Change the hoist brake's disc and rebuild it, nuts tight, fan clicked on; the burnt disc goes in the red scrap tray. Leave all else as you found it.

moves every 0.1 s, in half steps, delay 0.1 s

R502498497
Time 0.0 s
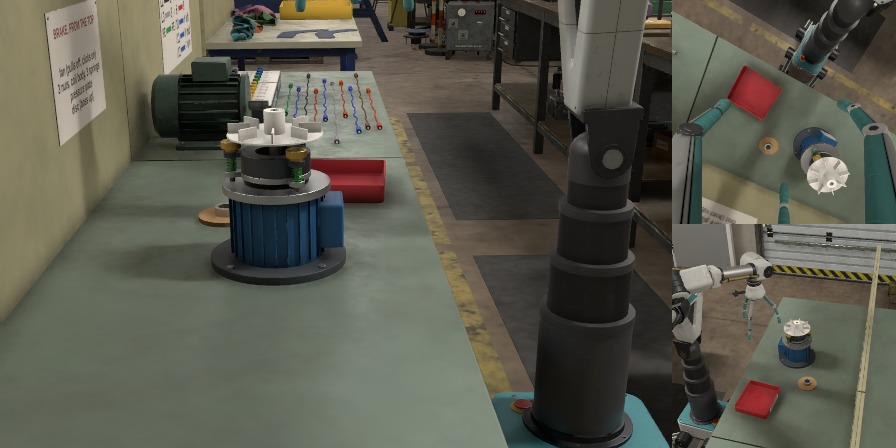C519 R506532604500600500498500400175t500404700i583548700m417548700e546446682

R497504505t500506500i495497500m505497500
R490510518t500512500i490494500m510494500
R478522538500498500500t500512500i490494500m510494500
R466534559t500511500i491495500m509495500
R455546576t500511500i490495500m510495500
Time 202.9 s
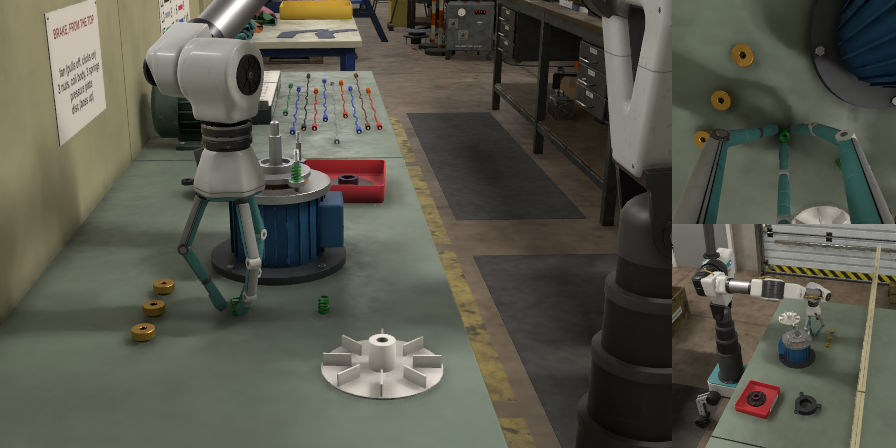C519 R466615498500600500600500502020t500484700i515509699m486508699e498504572

Rt500505500i496498500m504498500
Rt500505500i496497500m504498500
Rt500505500i496497500m504498500
Rt500502499i498499499m502499499
Rt500505498i493496497m508495497
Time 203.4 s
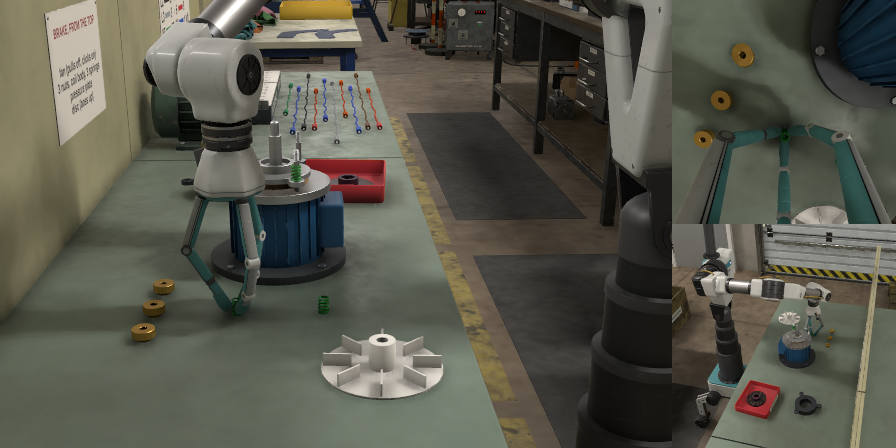C519 R466615498500600500600500502012t500489700i511507700m489507700e498504572

Rt500508496i489494495m511493495
R503492500t500508497i490494496
R503478500m510495496
R500454503i490493496
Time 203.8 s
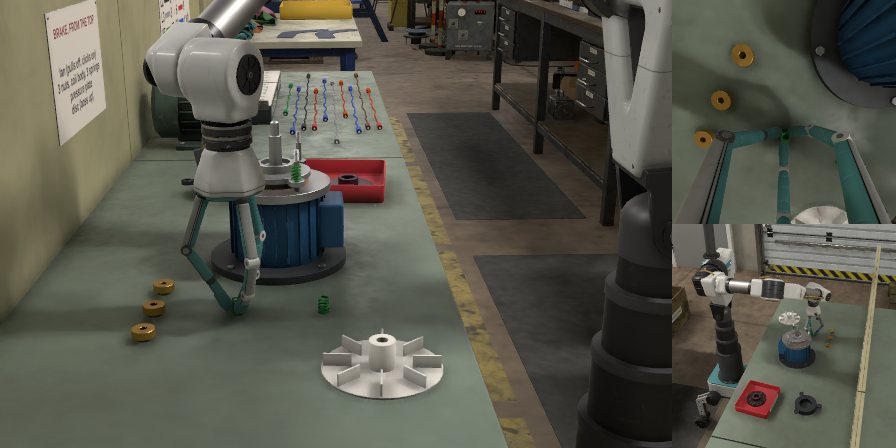C519 R466615499500600500600500502010t500491699i511507699m490505699e498503572

R501428508
R500402522
R499386540e525438552
R496380558e531436563
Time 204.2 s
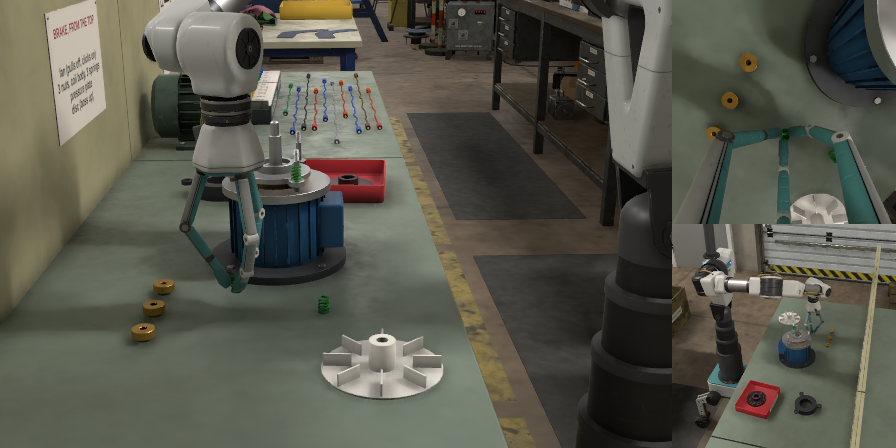C519 R466604501500600500600500502010t500491699i511507699m490505699e501496577

R495380574m511496496e538440575
R494386586e544448584
R492394595e545458583
R492402602e550464586
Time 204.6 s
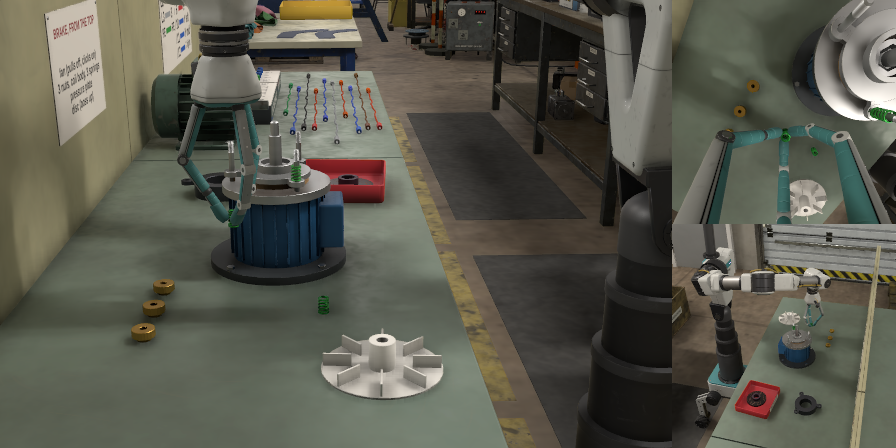C519 R465585513500600500600500502010t500491699i511507699m490505699e507486590

R490408608e553470585
R491418614e554478584
R491428614e553484578
R492446606
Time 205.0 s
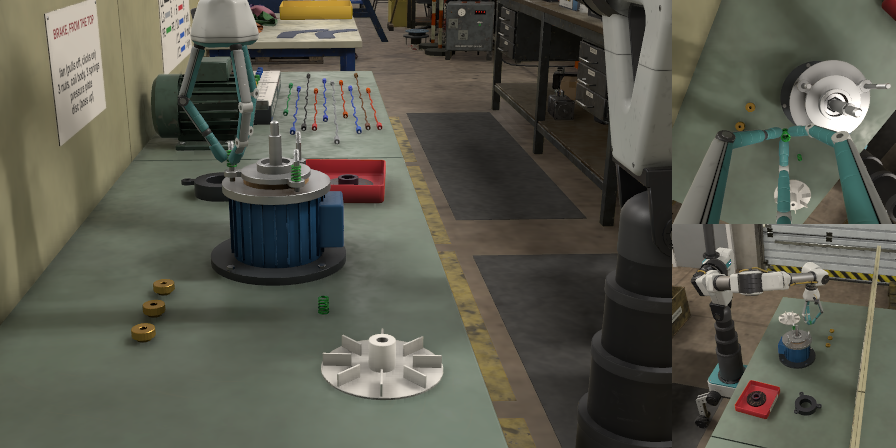C519 R463571530500600500600500502010t500491699i511507699m490505699e516482603

R493466588
R495488563
R496508537t500506498i491493496m511497496
R500516517
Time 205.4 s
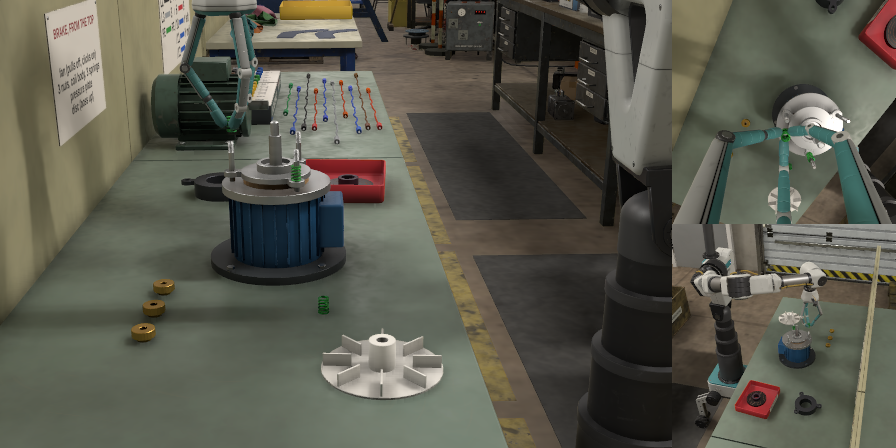C519 R461566544500600500600500502010t500491699i511507699m490506699e521482611

R502514504
hold
Ri489494496m509496497
hold
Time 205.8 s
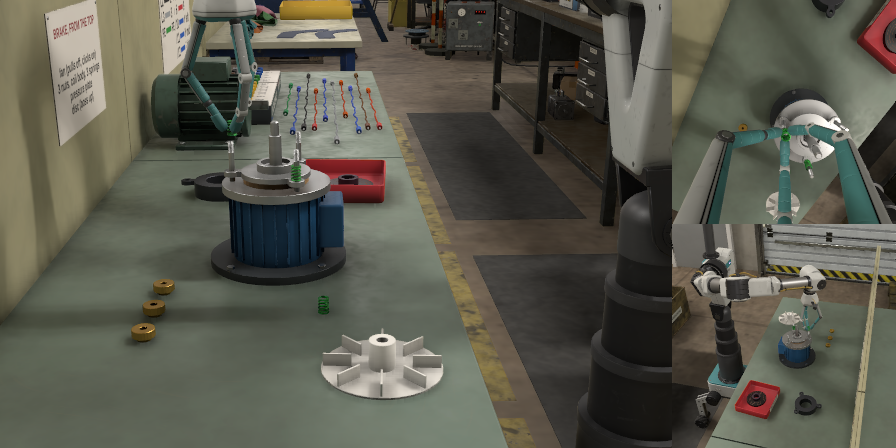C519 R461568546500600500600500502010t500491699i512506699m491507699e521483611

hold
R500498497
R496498495
R495502497i488495495m509495496
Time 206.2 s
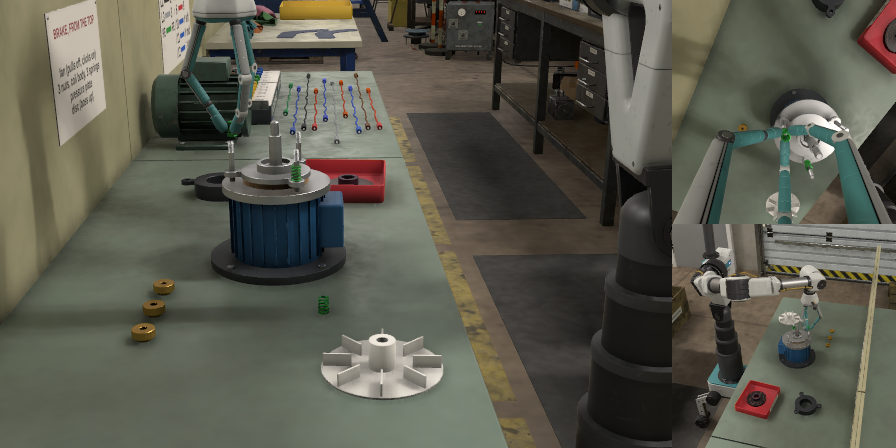C519 R461569546500600500600500502010t500491699i512506699m491507699e520483611

R496506495
R500510497
R501510498
R501510498
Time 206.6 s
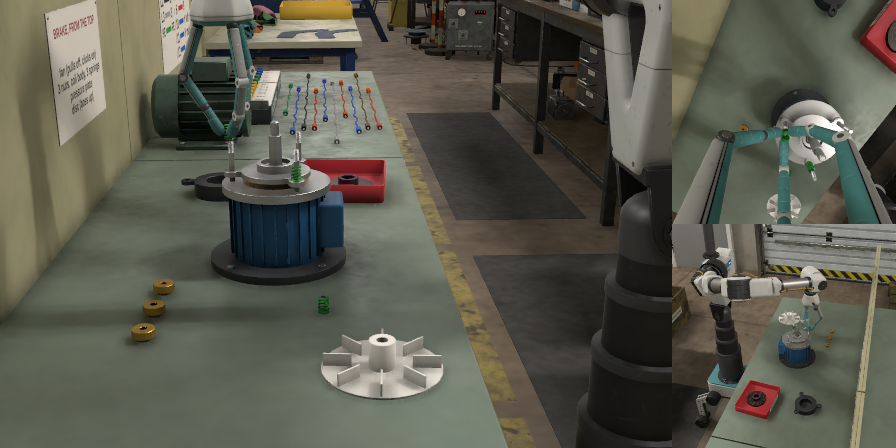C519 R460570546500600500600500502010t500491699i511507699m490506699e520484610

R502512497
R502512497
R504512498
R503512500i490493496
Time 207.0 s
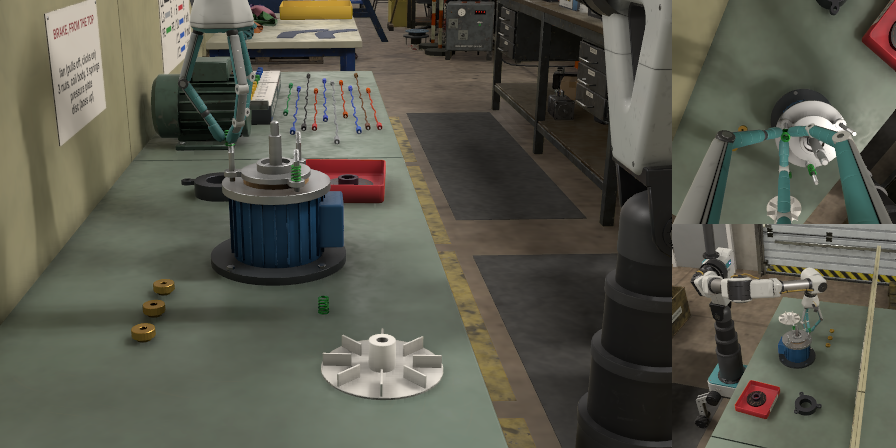C519 R460572546500600500600500502010t500491699i511507699m490506699e519485610

R503512500
R502512497
R502512497
R502512497
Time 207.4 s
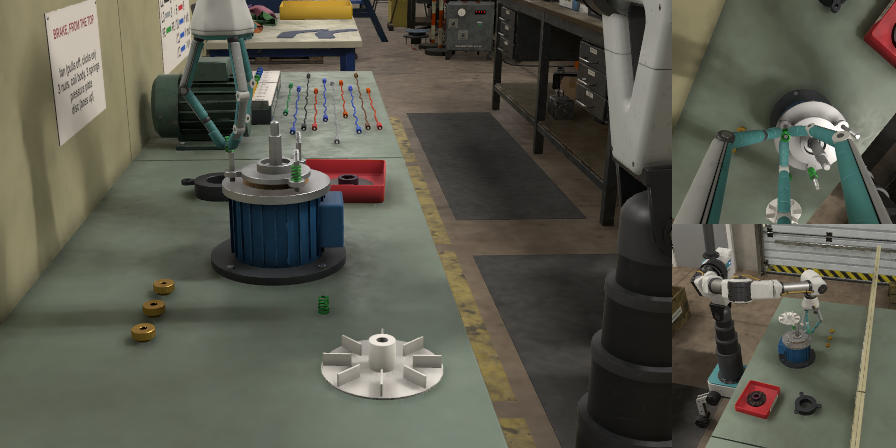C519 R460575546500600500600500502010t500490699i511507699m490506699e519486610

R501512498
R501512498
R501512498
R502512497
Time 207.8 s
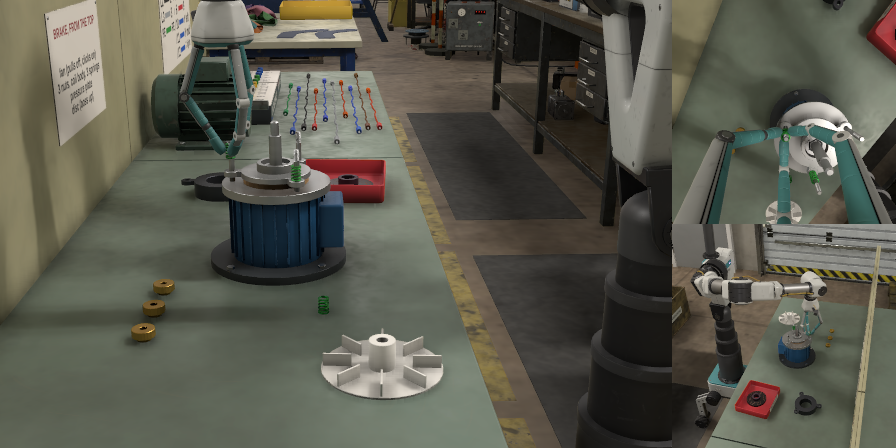C519 R460577546500600500600500502010t500491699i511507699m490506699e519487611

R502512497
R502512497
R501512498m510497497
R501510498
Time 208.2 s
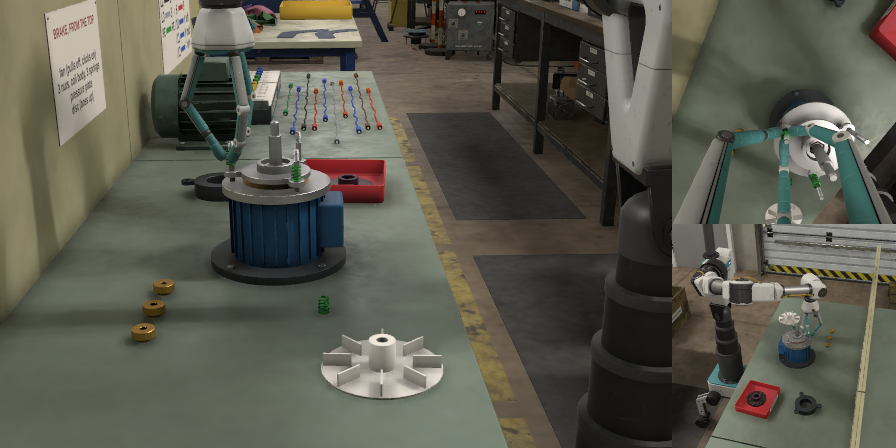C519 R460579546500600500600500502010t500491699i511507699m490506699e518488610

R501510498
R501508498
hold
hold
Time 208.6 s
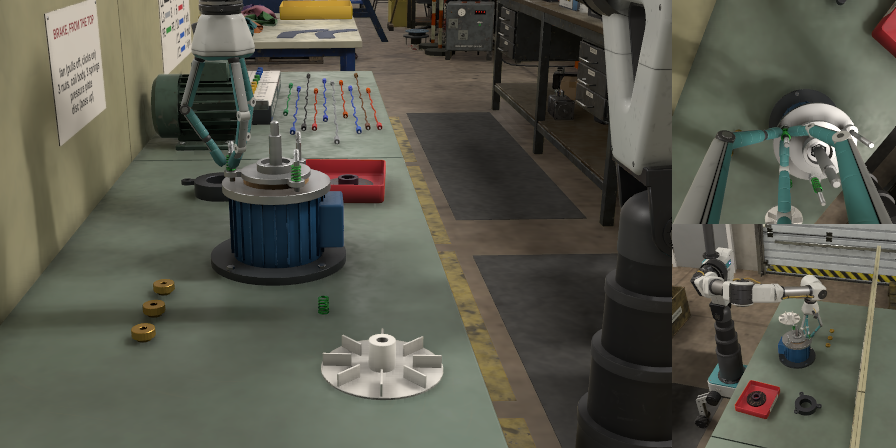C519 R460581546500600500600500502010t500491699i511507699m490506699e518489610

hold
Rt500504499i492495497m508497497
Rt500501499i497498499m503499499
Rt500499500i501500500m499500500
Rt500499500i501501500m499501500
Rt500498500i501501500m498501500
R504496498t500497500i502501500m498501500
R504480498t500493500i505502500m495503500e504490501
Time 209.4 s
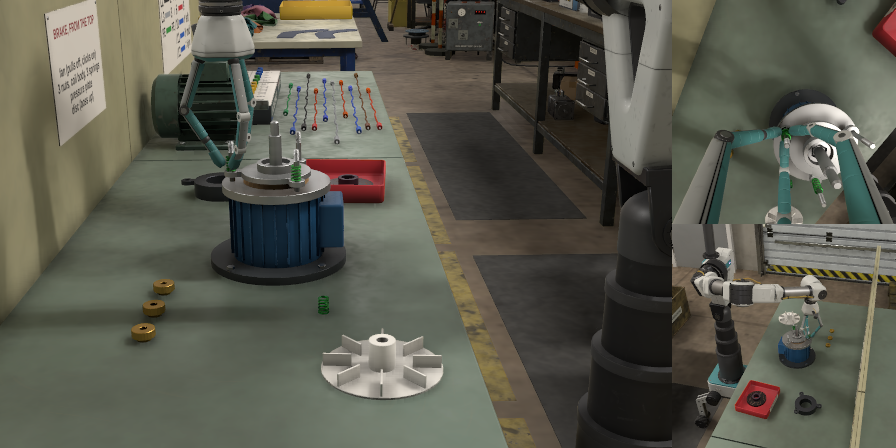C519 R460581546500600500600500502015t500488699i513508699m488507699e518489610

R504458498t500492500i506503500m494503500e507482500
R502436497i503501500e510474500
R505426493t500497500e513472502
R517434480t500498501
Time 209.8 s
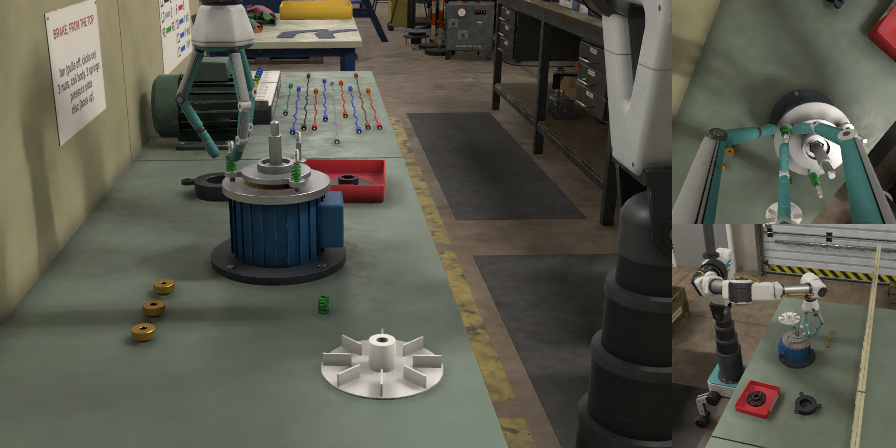C519 R460575546500600500600500502028t500480699i518511699m482511699e519485610

R529452462
R547480436500500500500i501500500
R563502413
R575524399
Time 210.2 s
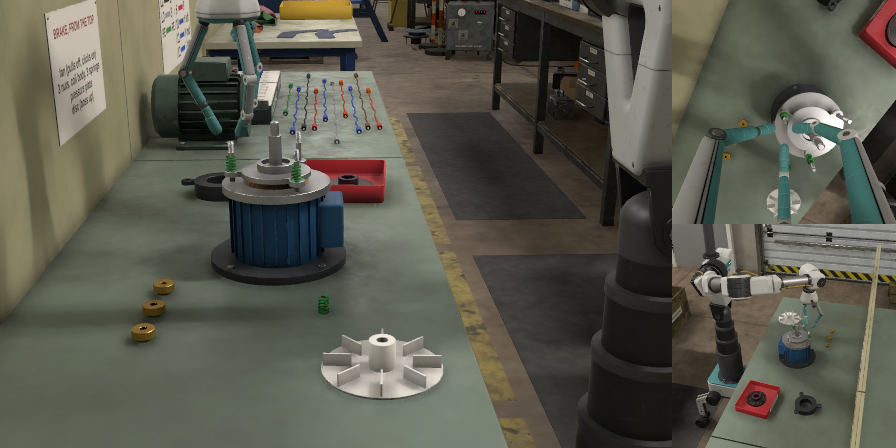C519 R465568539500600500600500502030t500478700i518510699m482511699e519481608

R580538392e473492454
R580550392
R578560396
R575570399
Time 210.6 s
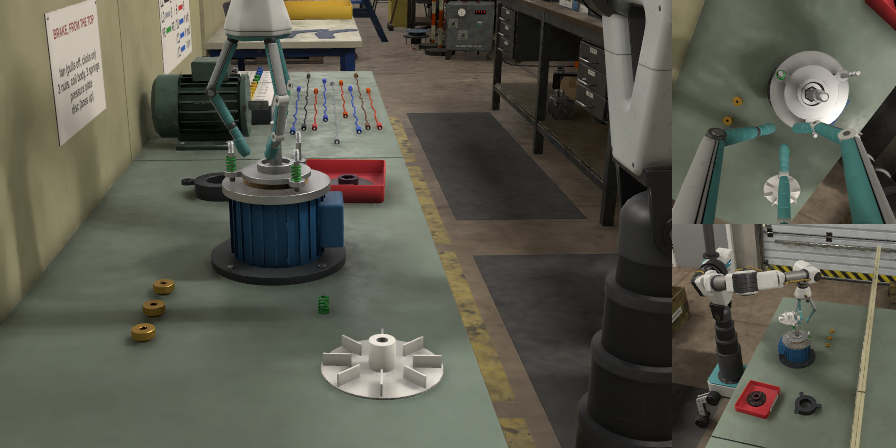C519 R477575523500600500600500502030t500478700i519510699m482511699e514480598

R572578404
R569586409
R563596417
R553602432
